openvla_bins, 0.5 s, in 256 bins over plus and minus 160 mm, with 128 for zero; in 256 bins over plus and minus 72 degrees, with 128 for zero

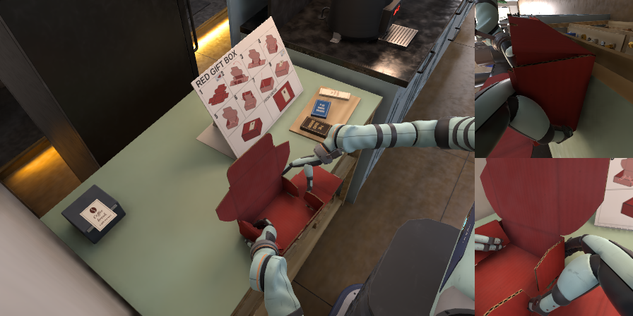R 166 90 964, -25 97 4, -90 -24 37, 78, tips 12 0 104, 16 91 101, 4 90 102. L 41 207 889, -52 10 85, -61 65 -45, 36, tips 13 -18 105, 17 -69 105, 4 -64 106. Base. Camera 853, -7 -62 -78

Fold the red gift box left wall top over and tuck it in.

128 128 128 128 128 128 255 130 105 116 129 145 118 128 144 119 130 130 131 128 133 135 106 128 128 128 128 128 128 128 128 128 128 128 128
